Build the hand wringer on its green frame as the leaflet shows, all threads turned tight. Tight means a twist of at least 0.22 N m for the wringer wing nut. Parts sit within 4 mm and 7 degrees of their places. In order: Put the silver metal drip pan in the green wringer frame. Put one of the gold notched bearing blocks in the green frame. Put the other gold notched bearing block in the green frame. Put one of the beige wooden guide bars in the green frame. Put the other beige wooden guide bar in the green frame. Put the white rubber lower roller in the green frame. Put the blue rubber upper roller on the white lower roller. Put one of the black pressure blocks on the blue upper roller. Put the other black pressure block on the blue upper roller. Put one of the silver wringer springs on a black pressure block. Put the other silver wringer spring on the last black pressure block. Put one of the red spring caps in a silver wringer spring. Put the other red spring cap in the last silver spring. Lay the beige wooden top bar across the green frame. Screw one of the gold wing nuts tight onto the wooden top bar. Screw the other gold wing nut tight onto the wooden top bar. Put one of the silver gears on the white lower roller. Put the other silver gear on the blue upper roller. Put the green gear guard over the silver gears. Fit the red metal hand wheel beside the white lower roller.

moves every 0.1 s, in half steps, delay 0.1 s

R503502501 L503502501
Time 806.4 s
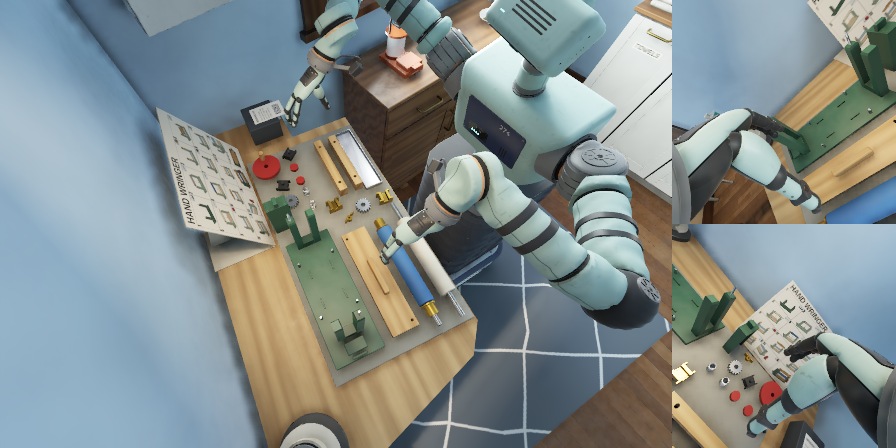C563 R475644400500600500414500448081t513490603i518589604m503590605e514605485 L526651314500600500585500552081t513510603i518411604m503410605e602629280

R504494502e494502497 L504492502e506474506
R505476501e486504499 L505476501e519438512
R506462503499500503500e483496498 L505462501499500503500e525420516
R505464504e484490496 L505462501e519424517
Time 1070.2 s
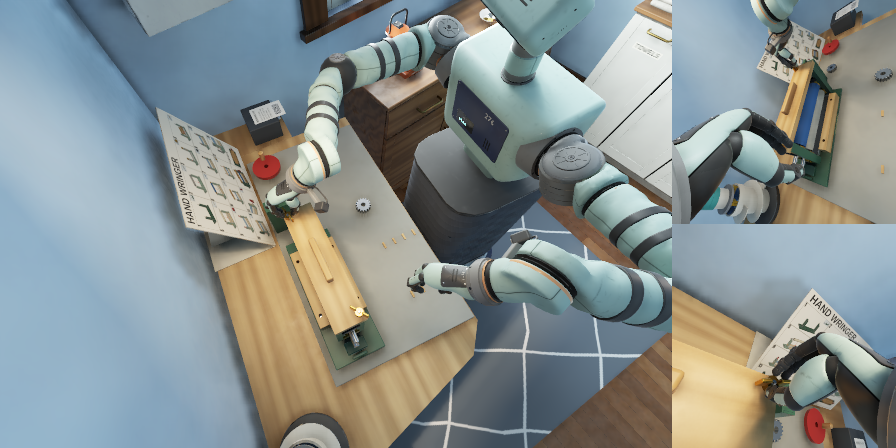C563 R460663341500600500400500497018t513523604i518551605m504556605e494630416 L534640288500600500597500474024t513479605i517443605m504443605e627616275

R488500491500470500500t500493500m500506500
R492502491500464500500
R499502489500464500500
R500500488498464501500
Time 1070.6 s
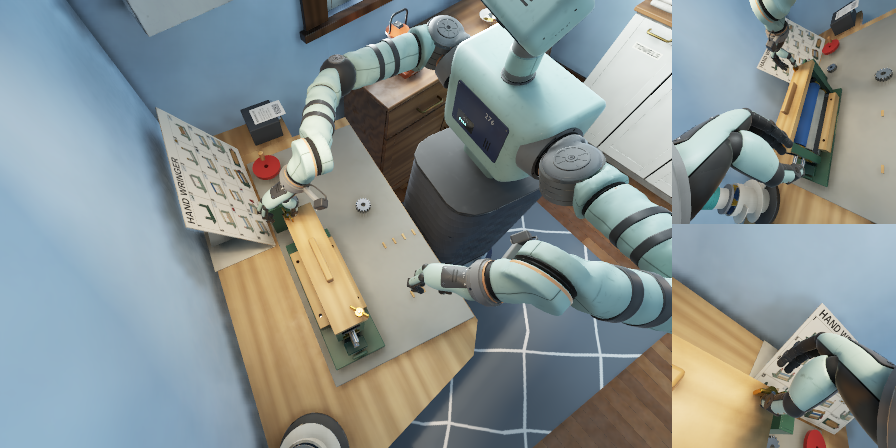C563 R458663338500600501402500478040t512513604i518566605m504566605e493632417 L534640288500600500597500474024t513479605i517443605m504443605e627616275

R499500487498464501500
R498502488500464500500
R498502488499464498500t502504500
R499502489497464499500
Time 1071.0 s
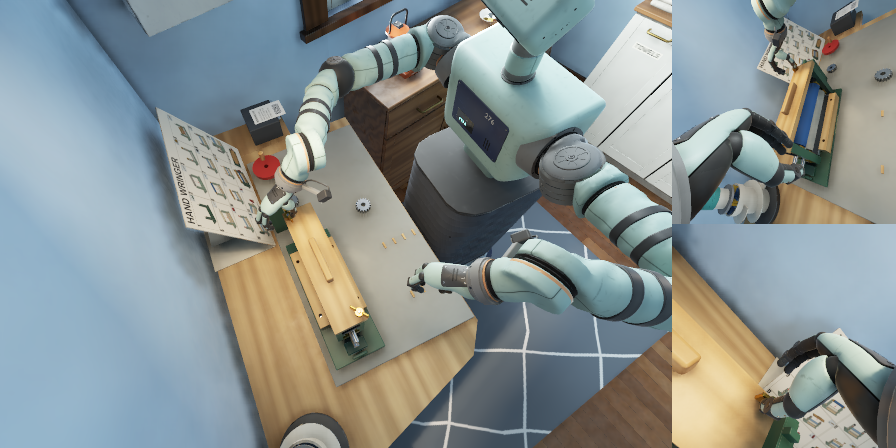C563 R457663335500600501412500452044t511509604i518566605m504566605e492634419 L534640288500600500597500474024t513479605i517443605m504443605e627616275

R498502492498464501500t503506500
R497502495500464500500t503507500
R497502495500464500500t502508500
R496502498500464500500t501508500
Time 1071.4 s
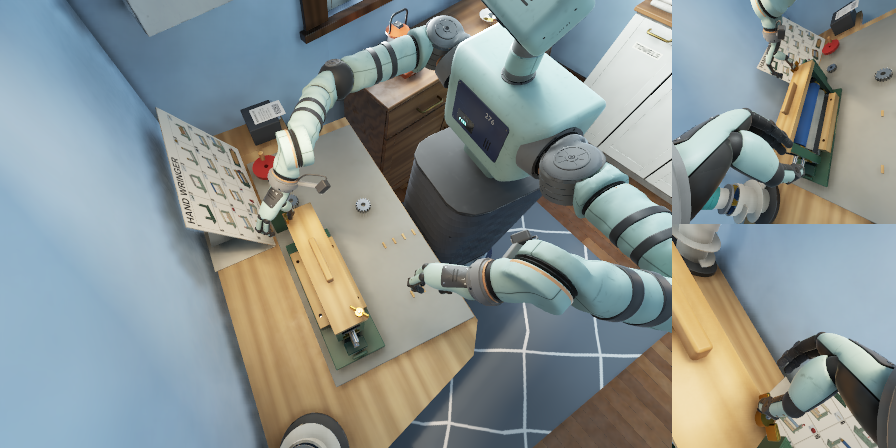C563 R457663333500600501429500429044t514509604i518566605m504566605e492636420 L534640288500600500597500474024t513479605i517443605m504443605e627616275

R497502499500464500500t499508500
R497502502498464501500t498507500
R498502504500466500500t497506500
R499502505499478498500t496504500
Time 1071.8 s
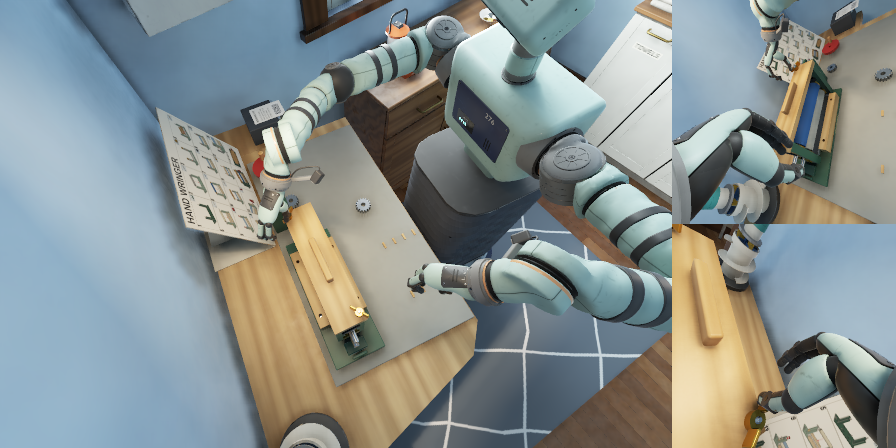C563 R456663331500600500452500412039t516515605i518566605m504566605e492638419 L534640288500600500597500474024t513479605i517443605m504443605e627616275

Rt494502499
hold
Rt493499499
Rt492499499
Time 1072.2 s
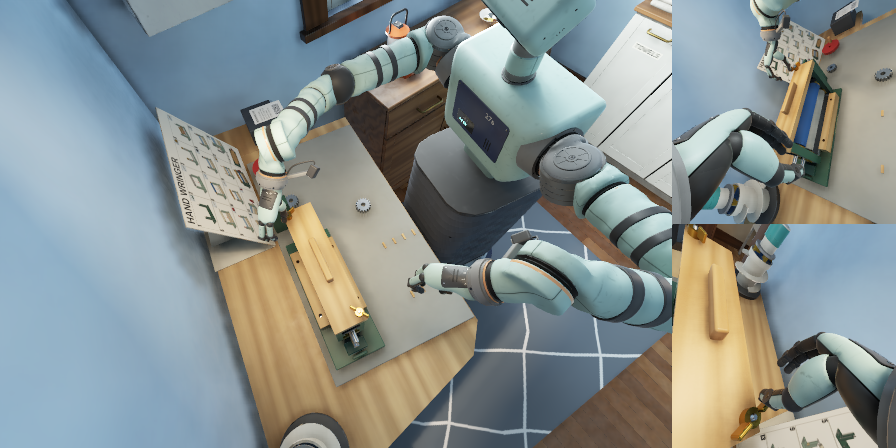C563 R456662331500600500461500408036t516517605i518566605m504566605e492639419 L534640288500600500597500474024t513479605i517443605m504443605e627616275

Rt492498500
Rt492498500
Rt492497500
Rt491497500
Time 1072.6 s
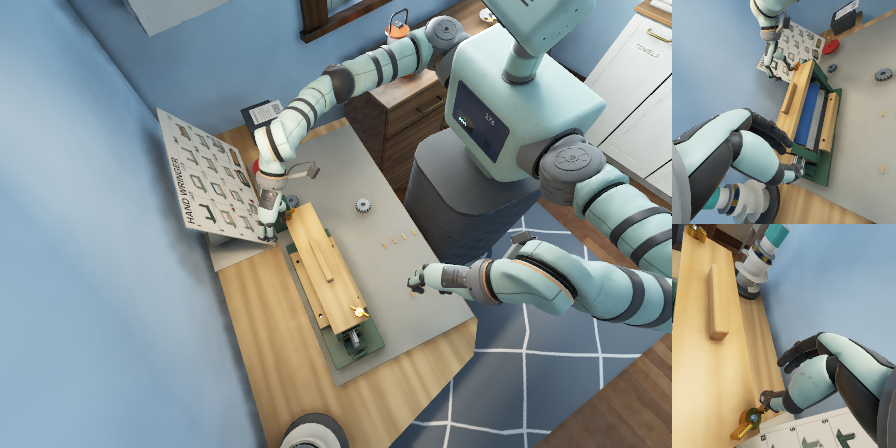C563 R456663331500600500461500408037t515516604i518566605m504566605e492639419 L534640288500600500597500474024t513479605i517443605m504443605e627616275

Rt491496499
Rt491496499
R500502507t491495499
R501502506
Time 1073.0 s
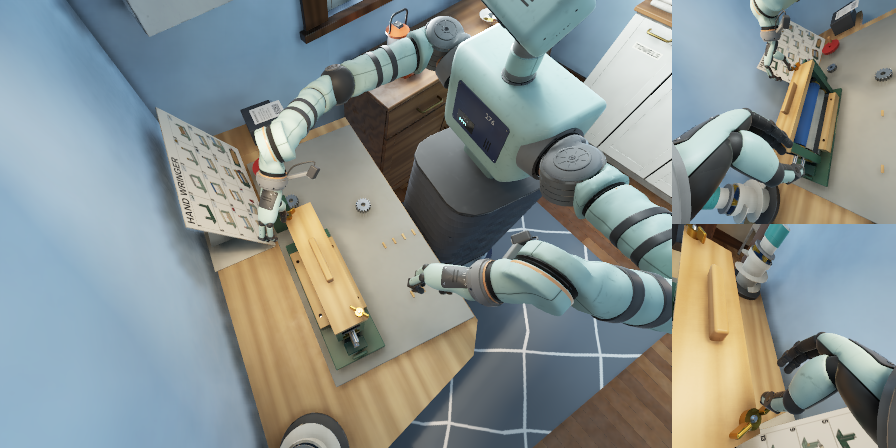C563 R456663331500600499461500408038t514516604i518566605m504566605e492639419 L534640288500600500597500474024t513479605i517443605m504443605e627616275

R516502496501488502500t492495499
R535502485501474502500t492494500
R555502499502470499500
R565504525502468499500t504500501e485510534
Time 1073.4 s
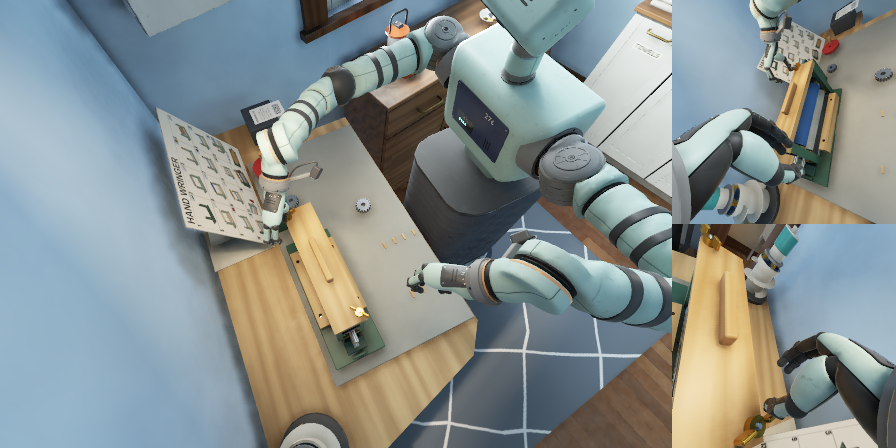C563 R460663329500600500470500405042t506512604i518566605m504566605e493639417 L534640288500600500597500474024t513479605i517443605m504443605e627616275

R540506558500468500500t507503500e477514557
R504508576499468498500t507503500i500498500m500498500
R476508555501468497500t504506500i500495500m500495500
R460510523501470497500
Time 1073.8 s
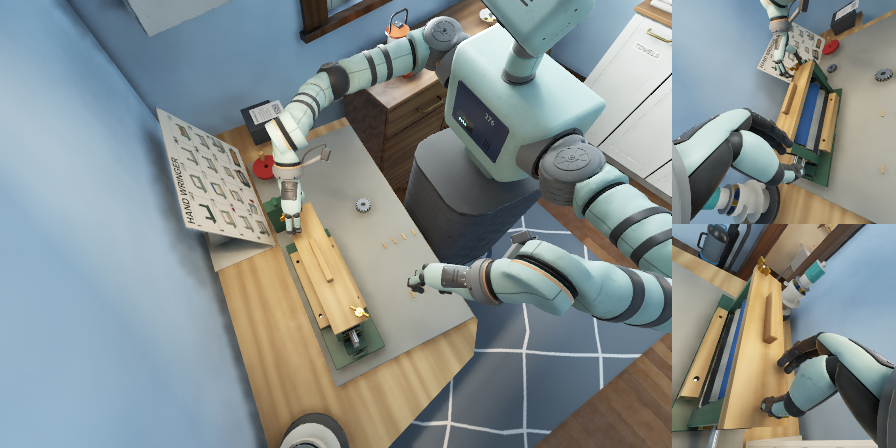C563 R467663339499600499494499400041t511512604i518566605m504566605e488644429 L534640288500600500597500474024t513479605i517443605m504443605e627616275

R471508505502482499500t501505500i500495500m500495500
Rt500504500i500495500m500496500
R502500503500512500500t500504500i500495500m500496500
R503500505500528500500t500504500i500495500m500496500
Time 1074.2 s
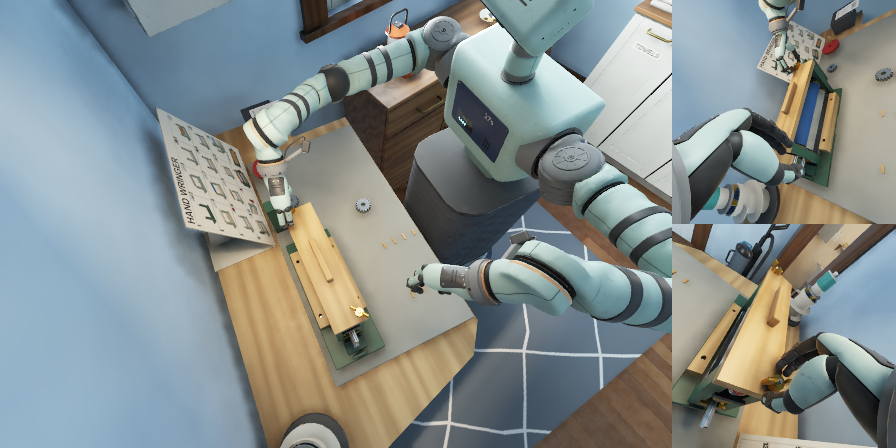C563 R461665341500600500508500400030t513517604i518560605m504560605e489644426 L534640288500600500597500474024t513479605i517443605m504443605e627616275

R501500506500534500500t500504500i500495500m499496500
R501502502500536500500t500504500i500495500m499496500
R500502500500536500500t500504500i500495500m499500500
R499502503500534500500t500504500i500495500
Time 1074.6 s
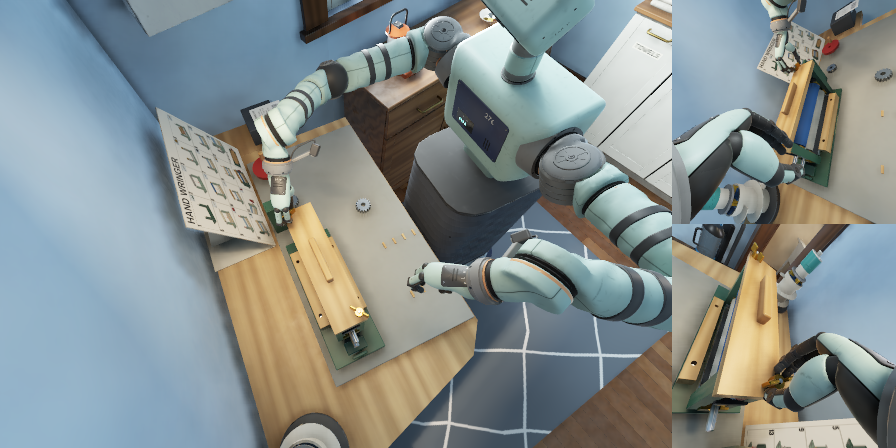C563 R462665341500600500484500401021t513521604i518554605m503557605e488643430 L534640288500600500597500474024t513479605i517443605m504443605e627616275

R500502504500534500500t501500500i500495500
R498502504498536501500i500495500
R498502504498536501500t502504499i500498499
R498502504500536500500t502513497i499494498m500496499
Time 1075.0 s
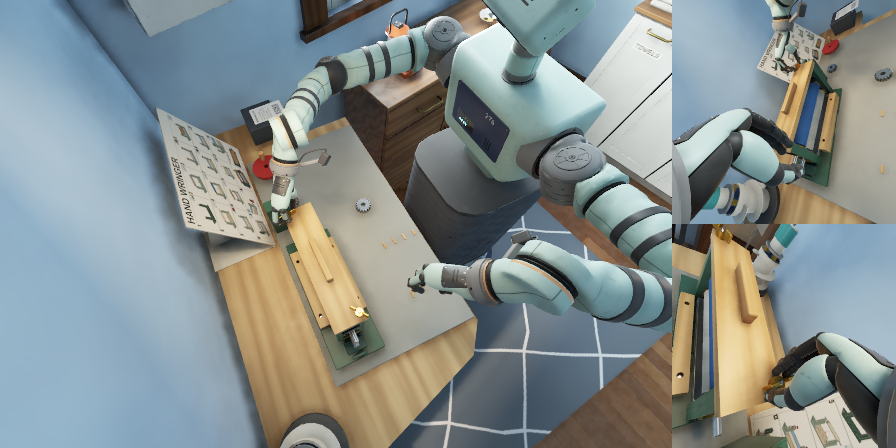C563 R462665341500600500458500409020t511521605i518549606m503558605e487642432 L534640288500600500597500474024t513479605i517443605m504443605e627616275

R498502504500536500500t503520495i499490496m500493498
R498502504500536500500t504523493i499488495m500492497
R498502504500536500500t505520493m500492497
R499500505500534500500t507519494i499489495m500491497
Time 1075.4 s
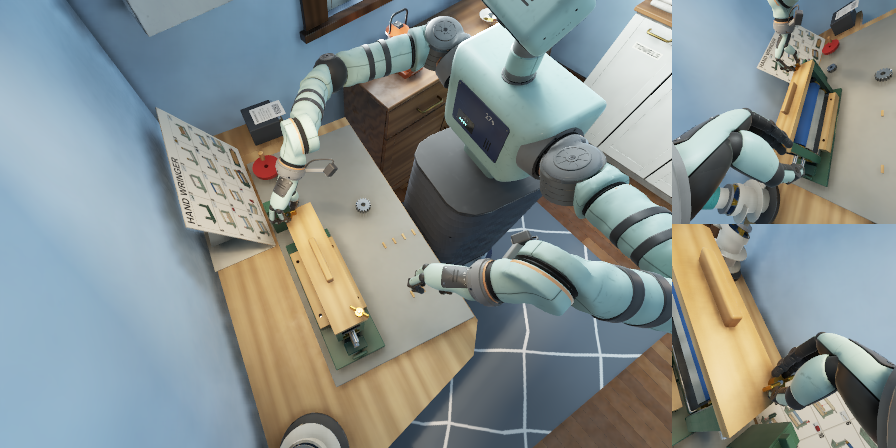C563 R462665340500600500436500424013t509526604i518547605m504557605e488639431 L534640288500600500597500474024t513479605i517443605m504443605e627616275

R499500505500536500500m499490497
R496500505500536500500
R496500505503536501500t507519493i498490496m499491497
R497502506503538501500
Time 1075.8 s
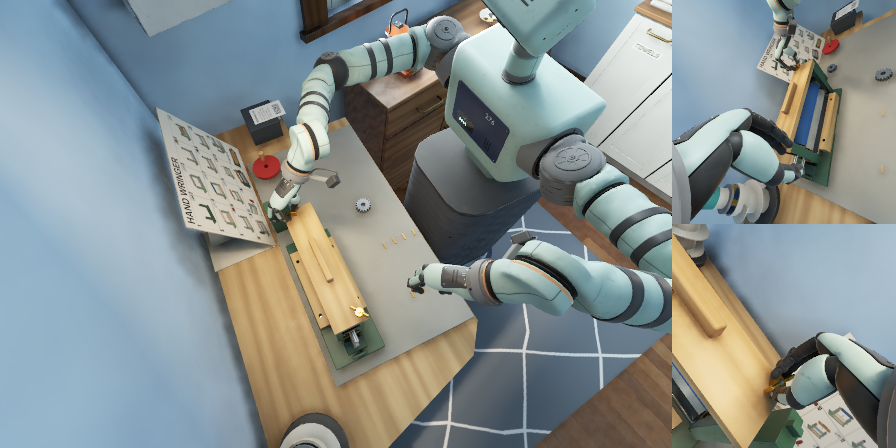C563 R461665340500600499418500443011t507526604i519543604m504557606e488637428 L534640288500600500597500474024t513479605i517443605m504443605e627616275

R497502506500538500500
R496502509500536500500
R496502509502536499500
R496502509502538499500
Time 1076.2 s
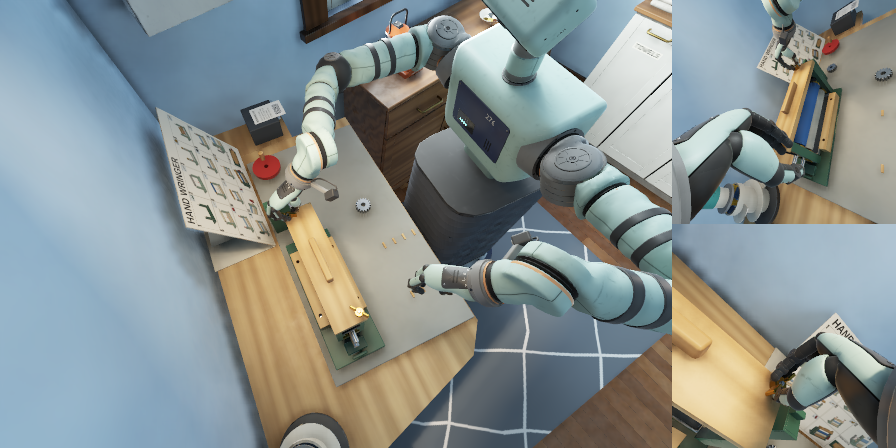C563 R461665339500600499406500466010t504527603i518541603m505558606e490634423 L534640288500600500597500475024t513479605i517443605m504443605e627616275

R496502509503538501500
R497502511503536501500
R497502511500524500500
R497502511502512499500
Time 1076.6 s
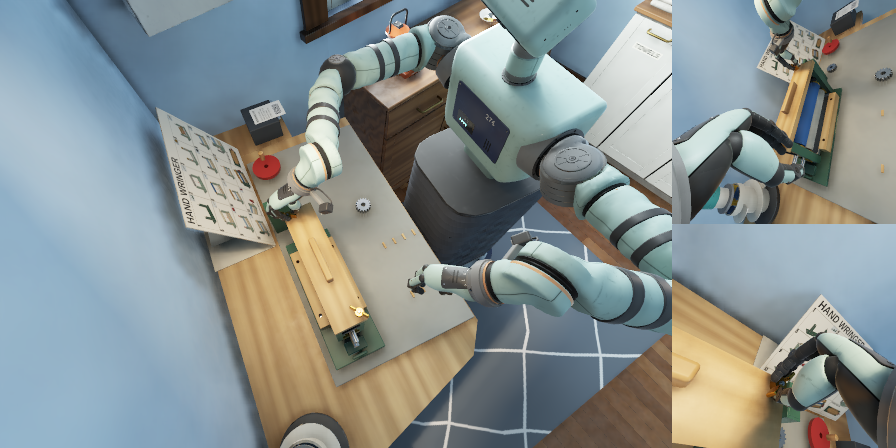C563 R461665339500600500400500492009t503527603i517540603m506558606e493631417 L534640288500600500597500474024t513479605i517443605m504443605e627616275

hold
hold
Rt512518495m498489497 L498502540497502502500t500502500i500498500m500498500
Rt511513497i500502501m499491498 L495502579490502503500t500507500i500492500m500493500
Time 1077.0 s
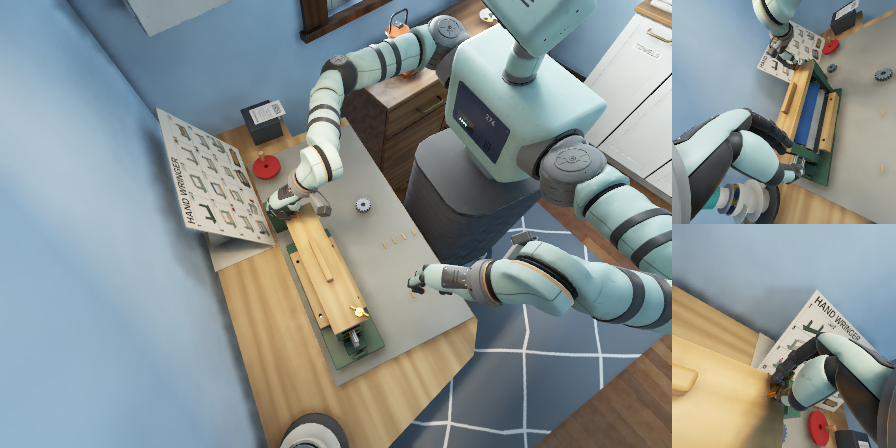C563 R461665339499600499400499496007t502528603i517537601m506558606e494631416 L534640288500600500597500474024t513479605i517443605m504443605e627616275

Rt511503500i501512503m499495499 L494500598489502504500t500513500i500487500m500487500
Rt510495502i501520504m498499499 L493500608490502503500t500514500i500486500m500486500
Rt510493502i501522504m498499499 L492500611490502503500e437494495
Rt513492502i501524505 L491502609489504504500
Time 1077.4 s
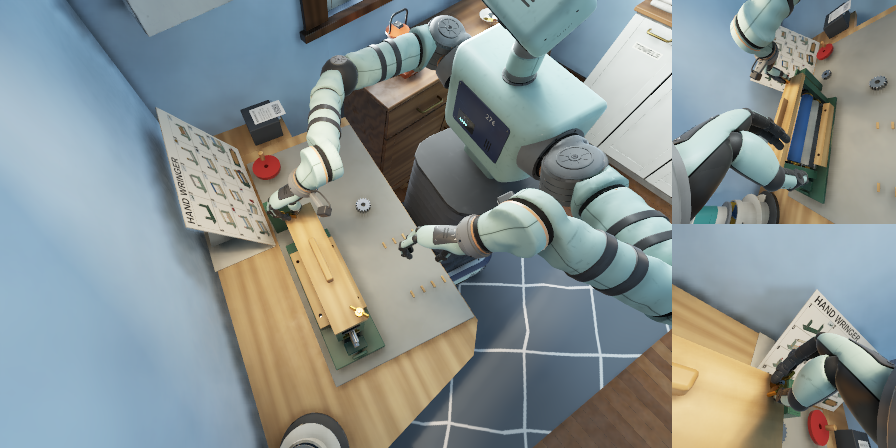C563 R461665339500600500400500496009t503527603i517538601m507559606e494631416 L533640307497600492596501473045t512489605i517432605m504432605e620616274

Rt515493501i500524504m498497499 L489502610489504504500
R499500510502500499500t516495501i500510501m497498499 L489502610490502503500
R501482511500488500500t517496501i500499500m496499499 L489502610489502504500
R503462510500476500500t518497501i500495500 L484502608489502504500
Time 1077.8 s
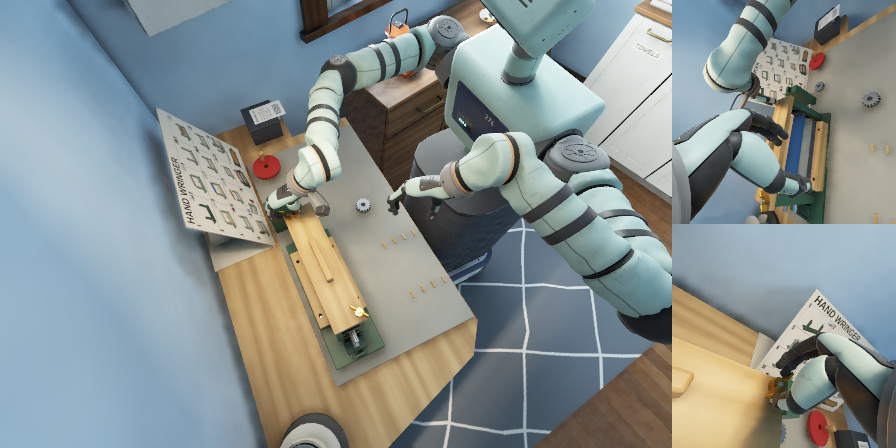C563 R460665340500600500400500495027t505521603i518563605m507557605e494631416 L530640330494598484596501471055t512494605i517427605m504427605e600613274

R504446516500470500500t508508500i499497500m497496499 L467506599489502504500
R508440526500468500500t503520496i499494499m498492498 L452516585490502503500
R509444548502470499500m500495499 L437536566493502504500
R507446572502474499500t496498500i500499500m500502500 L426554547493502504500
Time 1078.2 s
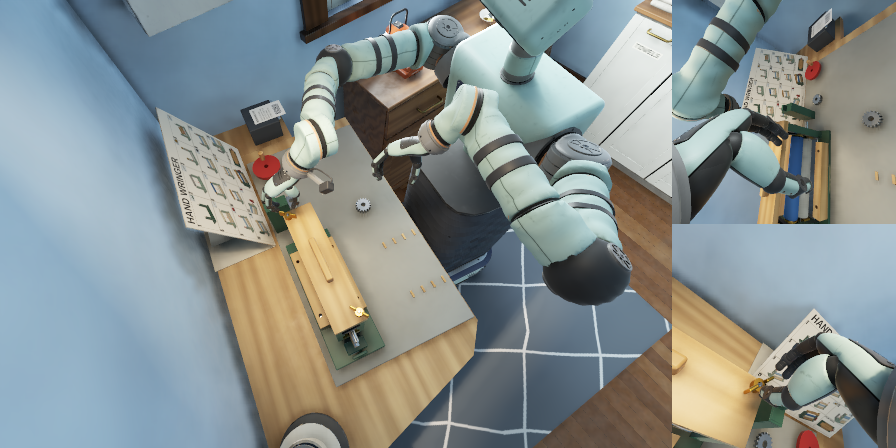C563 R461654343500600499404500473021t517523604i517559605m503556605e491628423 L522642351492596474595500470055t512494605i517427605m504427605e574606286

R508454587500476500500m500503501 L424562536493502504500
R512462597500474500500 L425566534493502504500
R512470601502472499500 L427568533495502503500
R513480603503472498500 L428568532496502505500
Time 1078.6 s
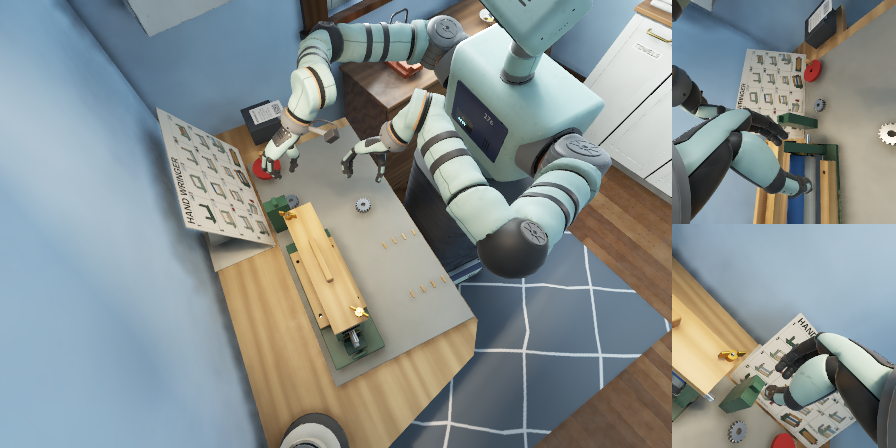C563 R462644361499600499411499454021t513523604i517557605m503557605e486625443 L505654360490594468595500468055t512495605i517427605m504427605e557614297

R513488603502472499500 L427568530494502506500
R513494603501470497500 L426570528493502504500
R511498604502470496500 L427570526495502503500
R513500603502472499500 L427570526496502505500
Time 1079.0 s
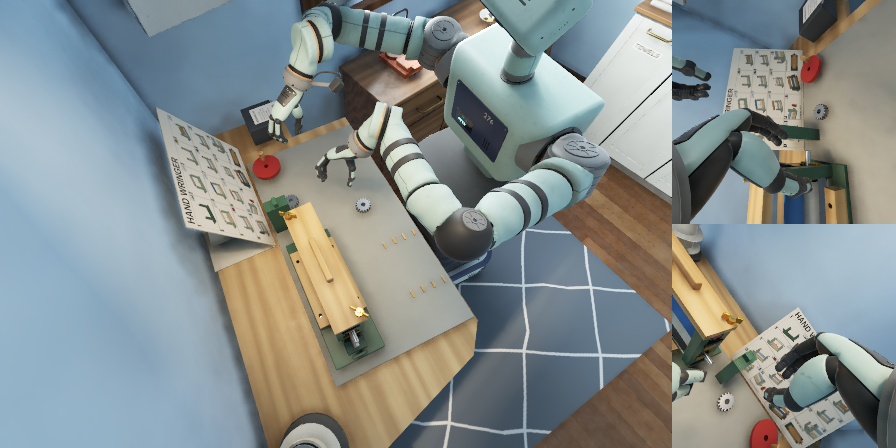C563 R464640384499600499423499436023t513522604i517558605m503557605e487627468 L488669368488592464594500467055t512495605i517427605m504427605e545625308

R513502603502472499500 L427570526496502505500
R513504603503470498500 L427570526494502506500
R515502602503470498500 L427570526494502506500
R512502601501472497500 L429570525495502503500
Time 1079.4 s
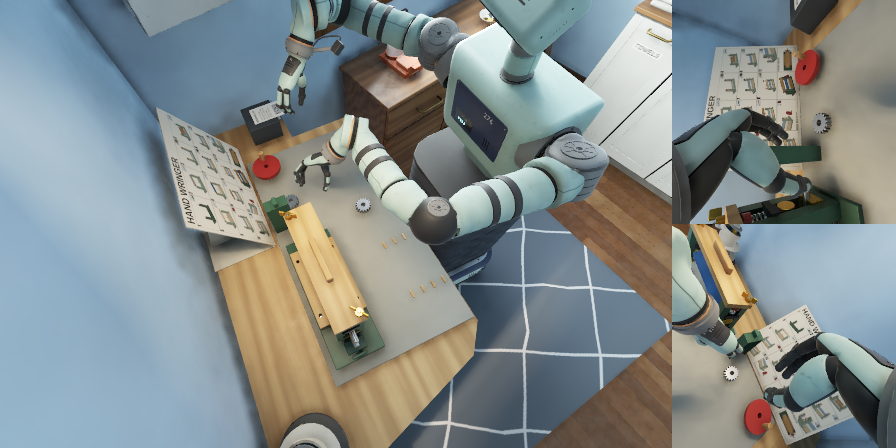C563 R466640407499600500439499421023t513522604i517558605m503557605e496630490 L471683374485590459594500466055t512495605i517427605m504427605e538637321

R511502593501474497500 L431572524495502503500
R511502579502478499500 L437572520496502505500
R508502546502486499500 L453568511
L474560503498500504500
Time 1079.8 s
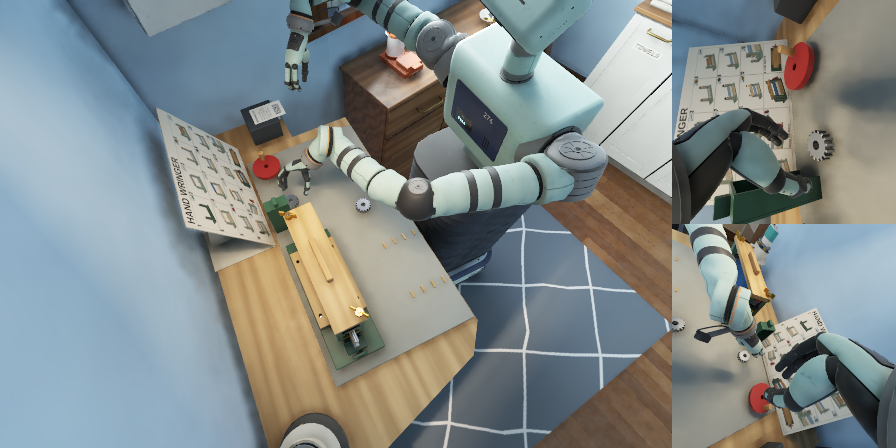C563 R468640427499600500456499410023t513522604i517558605m503557605e510627507 L455698381484588455594499465055t512495605i517427605m504427605e535647339

L488538495
hold
hold
R504502502
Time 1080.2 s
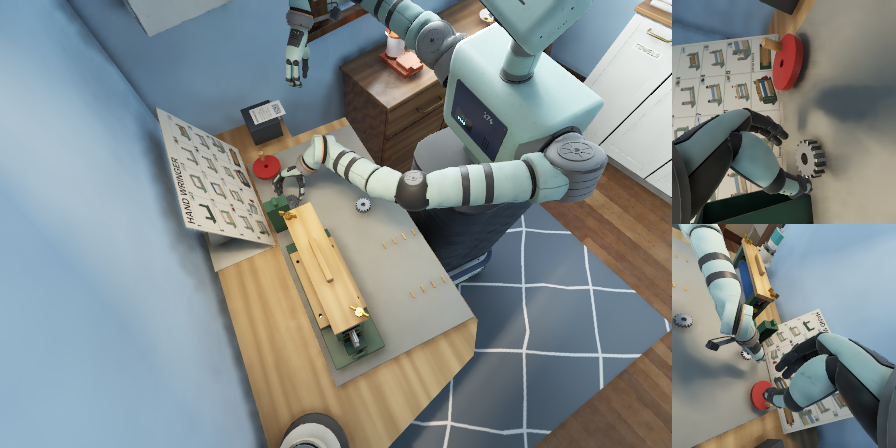C563 R468640429500600500458500409023t513522604i517558605m503557605e511627508 L451706382483587454594500465055t512495605i517427605m504427605e536652346

L503502498
hold
R503502498 L502502496
R505502497 L501504495
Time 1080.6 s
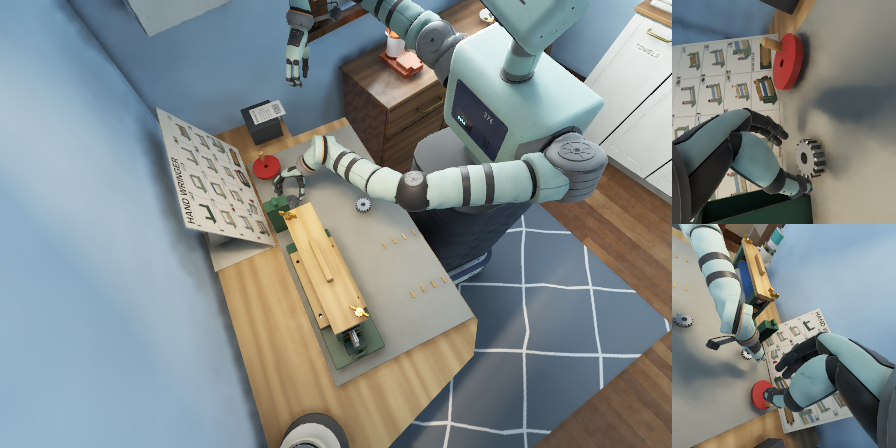C563 R468640429500600500458500409023t513522604i517558605m503557605e511627508 L451706382483587454594500465055t512495605i517427605m504427605e536652346

R505502497 L501502495
hold
R504502500
hold
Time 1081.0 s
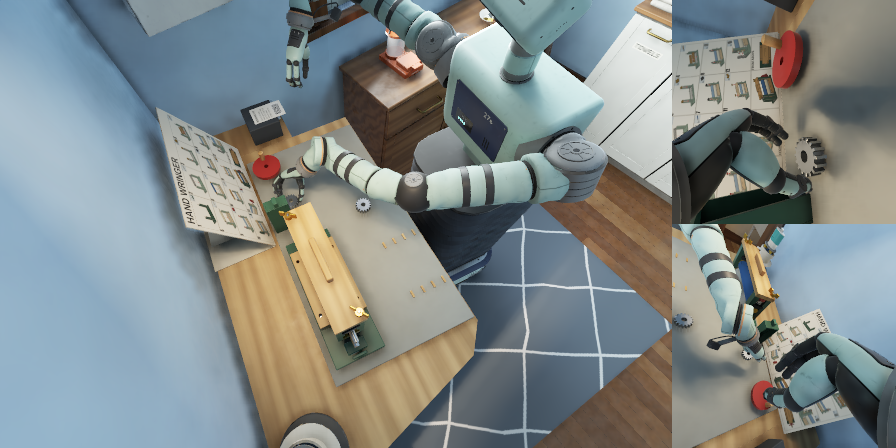C563 R468640429500600500458500409023t513522604i517558605m503557605e511627508 L451707381483587454594500465055t512495605i517427605m504427605e536652345

L504508500
L504522500e500494507
L503530498503500501500e499492510
L502528499
